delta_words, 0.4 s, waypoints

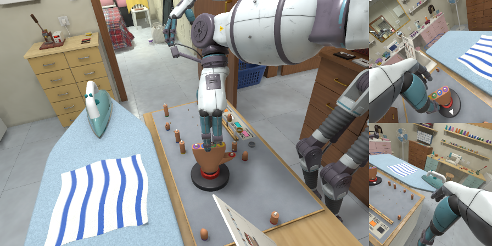R -26 305 1046, 12 97 -23, -89 0 -45, 119, tips 21 -14 152, 30 130 154, 6 130 155. L 31 389 471, -1 100 3, 0 -3 100, 55, tips 21 -15 155, 31 -104 157, 7 -76 144. Camera 573, -6 60 80, 100 10 0

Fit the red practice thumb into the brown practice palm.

R right 0t500500500i500500500m500500500 L right 0 open 29t501529497i490474497m501522452
